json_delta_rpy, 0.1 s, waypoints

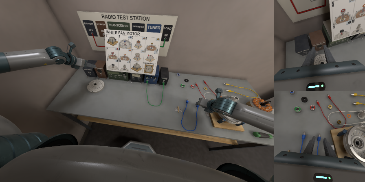R 514 -412 51, 50 -17 -85, -32 -95 0, 37. L 650 457 200, 65 -11 -75, -18 -98 0, 37. Base. Camera 127 12 666, 58 9 -81, 15 -99 0

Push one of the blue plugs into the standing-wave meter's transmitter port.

{"right": {"position": {"x": 9.2, "y": -1.5, "z": -32.8}, "rotation": {"roll": 0.1, "pitch": -0.6, "yaw": 0.1}}, "left": {"position": {"x": 0.0, "y": 0.8, "z": 0.0}}, "base": {"forward": 0.1, "left": -0.5, "turn_left": 0.0}}
